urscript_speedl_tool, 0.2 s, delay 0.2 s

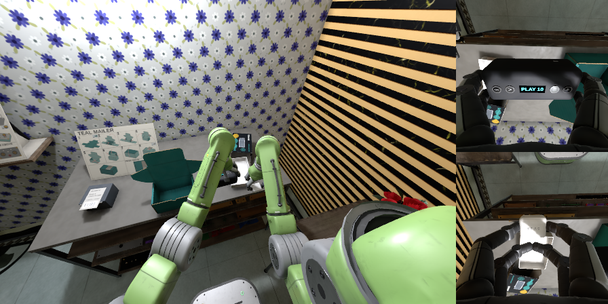R 132 599 413, -2 99 11, -96 1 -28, 37, tips 19 -25 147, 18 28 147, -18 6 141, -18 -6 141. L -31 567 431, -4 98 18, -96 1 -27, 126, tips 18 82 142, 18 -82 141, -18 -81 142, -18 83 142. Base. Camera 1575, 0 69 72, 100 0 0

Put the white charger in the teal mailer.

speedl(in_tool([-0.022, -0.004, 0.019, 0.00, 0.02, 0.00]), a=5) # right
rq_move(210) # right
set_thumb([0.000, 0.000, 0.000]) # right
set_index([0.000, 0.000, 0.000]) # right
set_middle([0.000, 0.000, 0.000]) # right
set_ring([0.000, 0.000, 0.000]) # right
speedl(in_tool([-0.024, -0.005, 0.018, 0.00, 0.02, 0.00]), a=5) # left
rq_move(0) # left
set_thumb([0.000, 0.000, 0.000]) # left
set_index([0.000, 0.000, 0.000]) # left
set_middle([0.000, 0.000, 0.000]) # left
set_ring([0.000, 0.000, 0.000]) # left
set_base([0.020, 0.194, 0.00])
